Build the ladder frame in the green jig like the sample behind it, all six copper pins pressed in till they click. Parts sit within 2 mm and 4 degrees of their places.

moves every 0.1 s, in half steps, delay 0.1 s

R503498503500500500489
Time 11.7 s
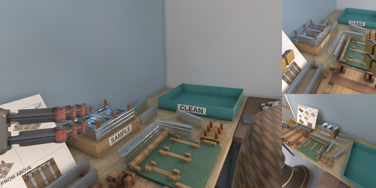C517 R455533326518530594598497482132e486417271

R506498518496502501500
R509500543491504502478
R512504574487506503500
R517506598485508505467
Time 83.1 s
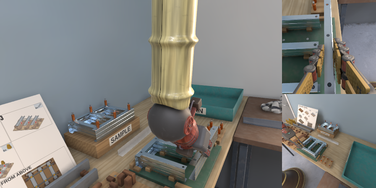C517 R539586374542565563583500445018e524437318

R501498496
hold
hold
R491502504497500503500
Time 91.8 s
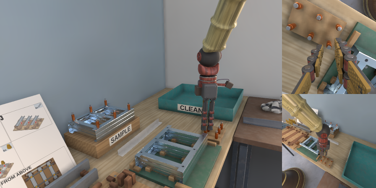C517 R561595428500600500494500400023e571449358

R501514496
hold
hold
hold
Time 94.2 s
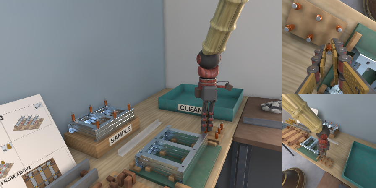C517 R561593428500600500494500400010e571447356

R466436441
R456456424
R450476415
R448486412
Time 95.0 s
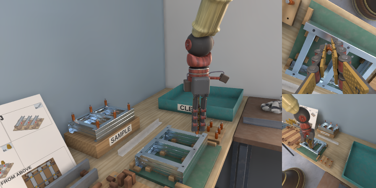C517 R542579398500600501494501400010e562427336

R453496418
R455496420
R456496422
R459496427
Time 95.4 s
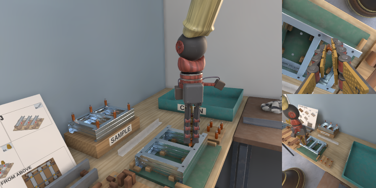C517 R532579380500600500494501400010e556423327

R467496439
R475498455
R487496477
hold
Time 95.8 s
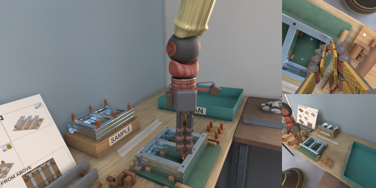C517 R524579367500600500494500400010e551420320

hold
hold
R504508499
R506518499
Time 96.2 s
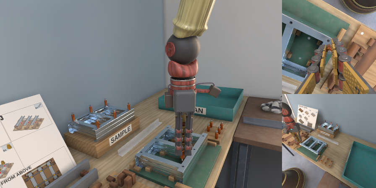C517 R524579367500600500494500400010e551420320

R506520501
R504514501
R502512498
R503512497
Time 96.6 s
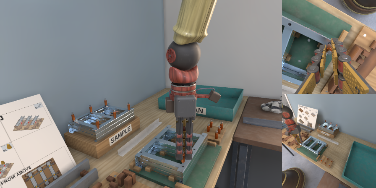C517 R524583368500600500494500400010e550423324

R503514495
R503516495
R503520495
R504524493
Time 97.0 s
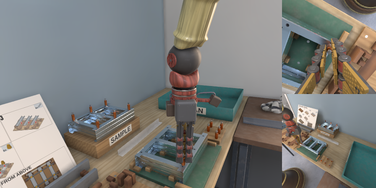C517 R524586368499600500494500400009e549425325

hold
hold
R506512493
hold
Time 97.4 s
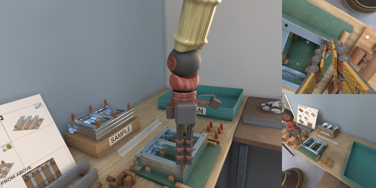C517 R524587368499600500495500400009e549425326

hold
R503504497
R500498500498500498513
hold
hold
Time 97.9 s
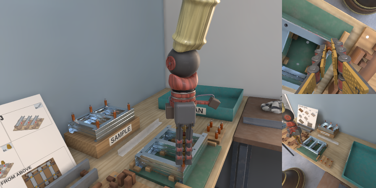C517 R524587368500600499495499400009e549426326

R500496498
hold
hold
R500492498502500500504
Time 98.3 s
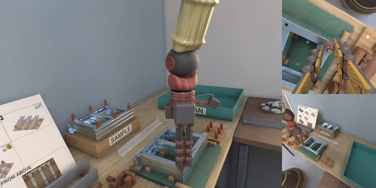C517 R524587368500600500495500400022e548426326

R502472498
R507452504
R528452529
R551468555
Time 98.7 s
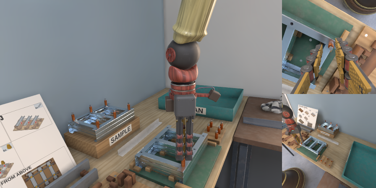C517 R526580370500600501495501400026e552421322

R565484574
R570494581
R570498580500500500500
R569498577
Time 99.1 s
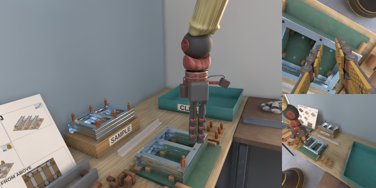C517 R539578385500600500495500400026e559423328

R567500575
R568502573
R566508572
R562512571
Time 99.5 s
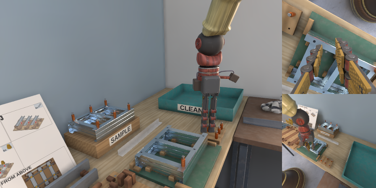C517 R553579402500600499494499400026e567428337

R559518567
R557520564
R553528557
R545536547502500498497
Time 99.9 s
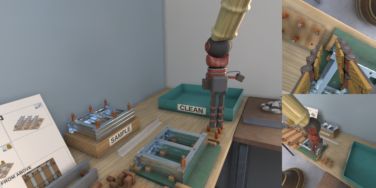C517 R566584417500600499494499400026e573435346

R527546527
R510550509502500500496
R501546496
R499534496
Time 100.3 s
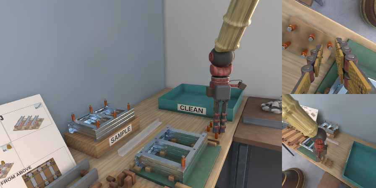C517 R570594422500600499494499400023e576444354

R500516498
hold
hold
hold
hold
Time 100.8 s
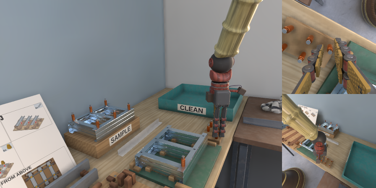C517 R570598422500600500495500400022e576447356

hold
hold
R499498496
hold
R501496496
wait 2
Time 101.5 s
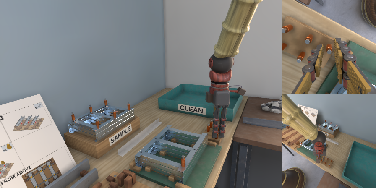C517 R570598422500600500495500400022e576447356

R502496498500500500497
R503496497500500500478
hold
hold
hold
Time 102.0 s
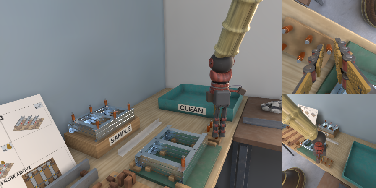C517 R570598422500600500495500400017e576447356

hold
hold
hold
hold
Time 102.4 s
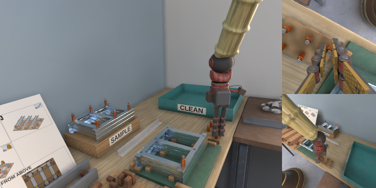C517 R570598422500600500495500400010e576447356

R502492498
R500470498
R497444495
R476426486
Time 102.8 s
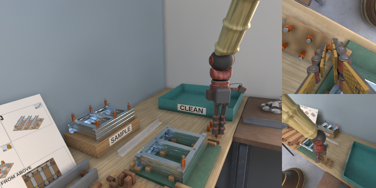C517 R570594422500600500495500400010e576446355

R452426475
R428442467
R415464460
R409480459
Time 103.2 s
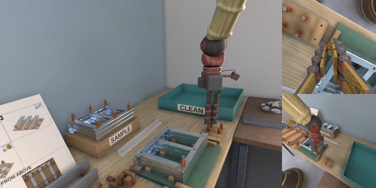C517 R558581416500600500495500400010e571436346

R411486459
R415492460
R417494461
R417496459
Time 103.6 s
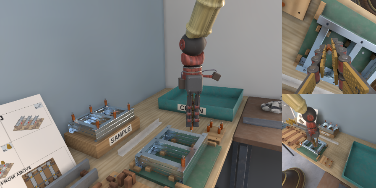C517 R537579407500600500494500400010e559433340

R417496459
R417496461
R417496461
R417496461
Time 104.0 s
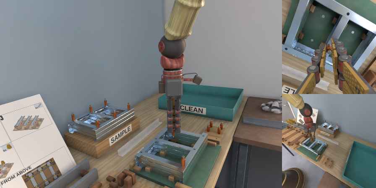C517 R518579399500600500494500400010e549432335

R417496461
R419496461500500500500
R420496463
R433496468
